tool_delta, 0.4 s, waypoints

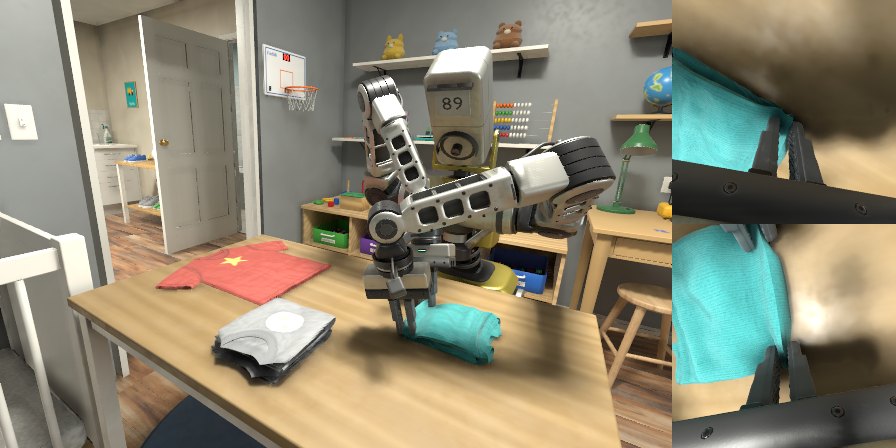R 202 342 654, 2 94 -33, -82 20 54, 10. L 138 343 556, 25 97 7, -91 21 36, 11. Base. Camera 1143, 1 26 97, 100 -2 0

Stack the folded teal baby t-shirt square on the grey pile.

R500499502500500500503 L500498501500500500499 B500500500
